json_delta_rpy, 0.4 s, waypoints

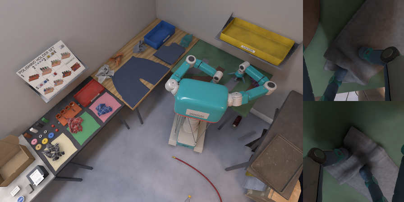R 450 -340 814, 0 0 -100, -91 41 0, 27, tips 0 -19 123, 92 0 112, 0 22 123, -92 0 112. L 285 -116 813, 1 0 -100, 14 -99 0, 28, tips 0 19 123, 94 0 111, 0 -22 123, -92 0 112. Base. Camera -734 123 2350, 41 19 -89, 28 -96 -8

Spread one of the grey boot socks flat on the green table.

{"right": {"position": {"x": -5.5, "y": 1.6, "z": -2.7}, "rotation": {"roll": 0.0, "pitch": 0.2, "yaw": 0.0}, "grip": 0.11, "thumb": {"thumb_x": 0.0, "thumb_y": 7.2, "thumb_z": -0.3}, "index": {"index_x": 3.8, "index_y": 0.0, "index_z": -3.8}, "middle": {"middle_x": 0.0, "middle_y": -6.4, "middle_z": -0.2}, "ring": {"ring_x": -3.9, "ring_y": 0.0, "ring_z": -3.8}}, "left": {"position": {"x": 1.3, "y": -4.9, "z": -2.4}, "rotation": {"roll": 0.2, "pitch": 0.1, "yaw": 0.0}, "grip": 0.12, "thumb": {"thumb_x": 0.0, "thumb_y": -6.5, "thumb_z": 0.8}, "index": {"index_x": 2.7, "index_y": 0.0, "index_z": -2.6}, "middle": {"middle_x": 0.0, "middle_y": 6.4, "middle_z": 0.9}, "ring": {"ring_x": -3.8, "ring_y": 0.0, "ring_z": -3.8}}}
